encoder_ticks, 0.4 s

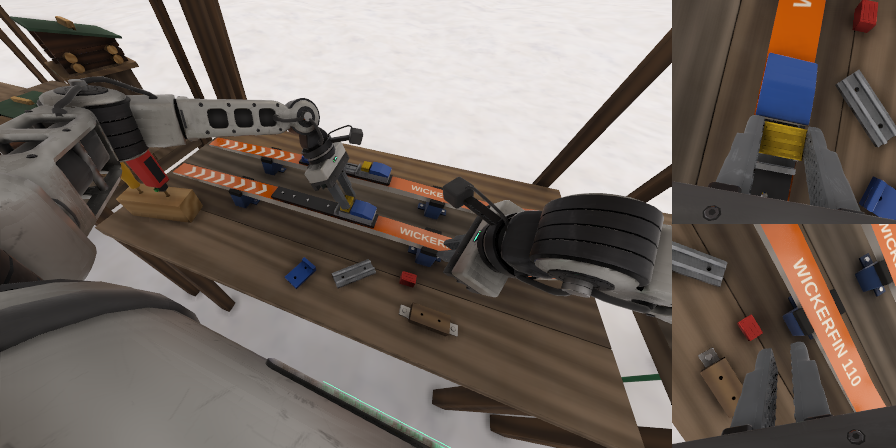R joints 65 39 -74 137 -130 91 11, 371 -69 192, 45 22 -87, 88 -25 39, 13. L joints 79 49 -92 91 -73 60 -55, 480 155 128, 1 -50 -87, -100 -2 1, 32. Torso joints 472. Base. Head 23 52. Camera 110 29 518, 57 24 -78, 39 -92 0
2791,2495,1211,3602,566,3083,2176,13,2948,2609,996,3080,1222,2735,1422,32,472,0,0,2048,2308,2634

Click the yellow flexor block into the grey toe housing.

2791,2495,1211,3601,566,3082,2176,13,2925,2598,992,3059,1214,2716,1406,19,472,0,0,2048,2308,2634
